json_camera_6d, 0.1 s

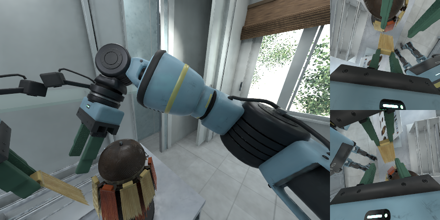R -176 99 228, -36 93 -8, -74 -23 64, 55. L -233 120 185, 14 85 50, 78 22 -59, 27. Base. Camera 601, 0 -94 -34
{"right": {"position": [-0.176, 0.099, 0.228], "rotation": [-0.575, -0.285, -0.767, -0.736, -0.229, 0.637], "gripper": 0.055}, "left": {"position": [-0.233, 0.120, 0.185], "rotation": [0.609, -0.473, 0.636, 0.781, 0.218, -0.586], "gripper": 0.027}, "base": [0.000, 0.000, 0.000]}

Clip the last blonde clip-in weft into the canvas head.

{"right": {"position": [-0.185, 0.110, 0.224], "rotation": [-0.572, -0.280, -0.771, -0.740, -0.230, 0.632], "gripper": 0.055}, "left": {"position": [-0.224, 0.130, 0.187], "rotation": [0.642, -0.458, 0.615, 0.753, 0.224, -0.619], "gripper": 0.015}, "base": [0.000, 0.000, 0.000]}
